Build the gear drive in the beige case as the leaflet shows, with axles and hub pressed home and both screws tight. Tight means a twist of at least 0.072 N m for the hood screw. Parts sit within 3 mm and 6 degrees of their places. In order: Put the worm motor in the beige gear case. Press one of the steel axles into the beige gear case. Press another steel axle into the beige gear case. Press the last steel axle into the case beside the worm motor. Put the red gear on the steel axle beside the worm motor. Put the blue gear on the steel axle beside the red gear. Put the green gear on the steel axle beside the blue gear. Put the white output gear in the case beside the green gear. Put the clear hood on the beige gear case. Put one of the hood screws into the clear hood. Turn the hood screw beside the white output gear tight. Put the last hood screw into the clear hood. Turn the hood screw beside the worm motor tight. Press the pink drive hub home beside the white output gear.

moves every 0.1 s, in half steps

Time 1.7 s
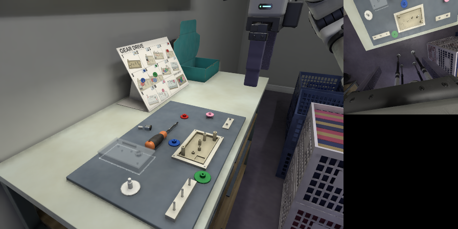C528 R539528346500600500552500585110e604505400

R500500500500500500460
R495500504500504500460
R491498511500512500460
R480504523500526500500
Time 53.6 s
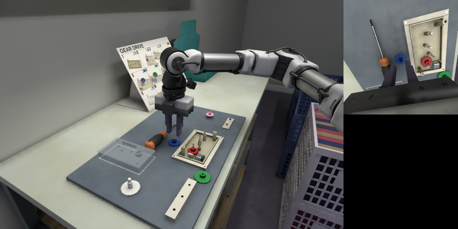C528 R500590392500600501588500452025e588540412

hold
R500502500
hold
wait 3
R500510500
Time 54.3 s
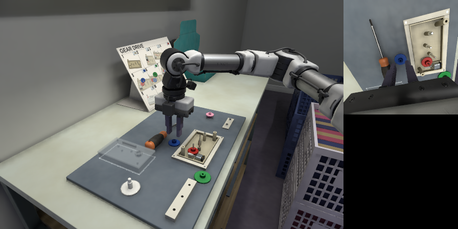C528 R500590392500600501588500452025e588541412

R500522500
R500530500
R500530500
R500526500
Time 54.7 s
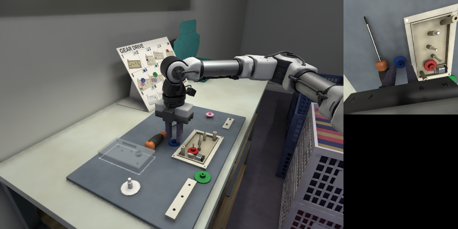C528 R500596392500600501588500452025e588543412

R500518500
R500508500
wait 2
R500500500500500500475
hold
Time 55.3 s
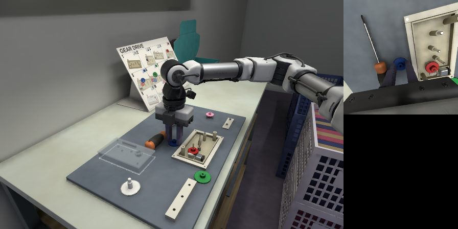C528 R500598392500600501588500452025e588544412

hold
hold
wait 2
R500498500
R500490500
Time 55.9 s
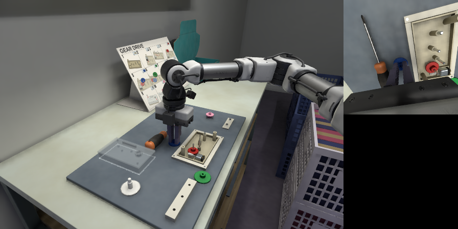C528 R500598392500600501588500452012e588544412

R500480500
R507470497
R516464494502502501500
R529462485e523490501
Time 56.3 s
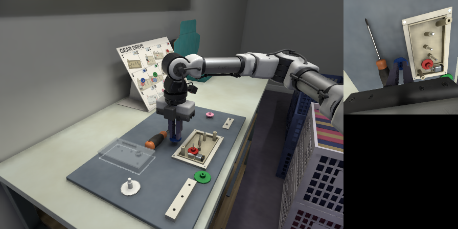C528 R502592391500600501587501451012e590541412

R542462480500504500500e535490502
R556466473
R564472468498504499500
R556480470
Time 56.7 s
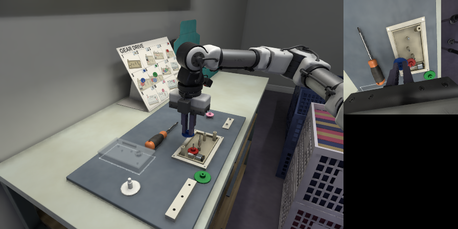C528 R513585386499600501586501449012e599539412

R543490478500504500500
R529504485
R518514490
R508516496
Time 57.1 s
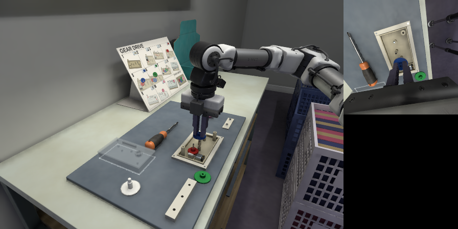C528 R519585382499600501585501448012e604539412

R503512499
R500506500
R500504500
hold
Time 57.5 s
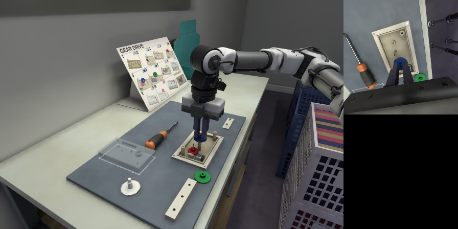C528 R520587382499600501585501448012e605540412

hold
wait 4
R498504499500498500500
R498508499
R498510499
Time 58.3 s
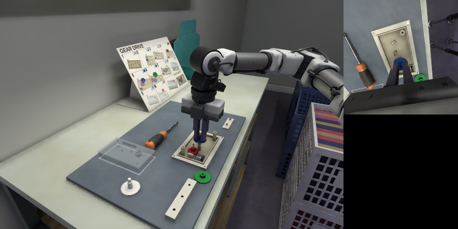C528 R520588382499600501586501448012e605540412

R500510500
R500510500
R500512500
R500512500
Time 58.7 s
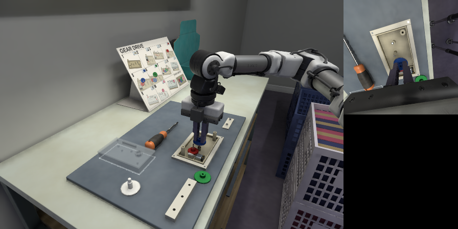C528 R520590382499600501586501448012e605541412

R500510500
R500510500
R500510500
R500510500
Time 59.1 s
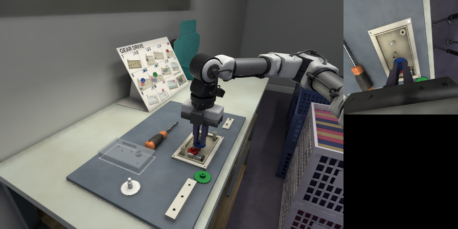C528 R520592382499600501586501448012e605542412

R500510500
R500510500
R500508500
hold
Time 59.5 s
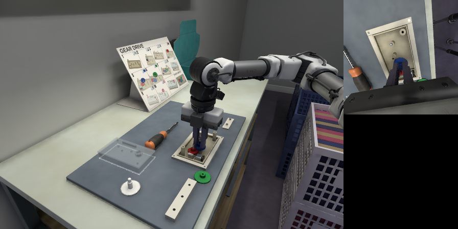C528 R520594382499600501586501448012e605543412

hold
R500500500500500500513
hold
hold
hold
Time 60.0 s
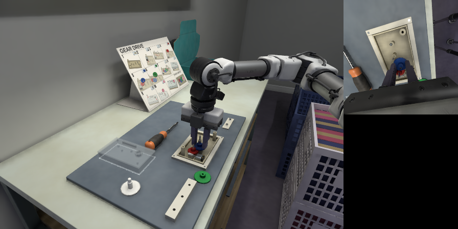C528 R520594382499600501586501448025e605543412

hold
R500492500
R500484500
R500476500
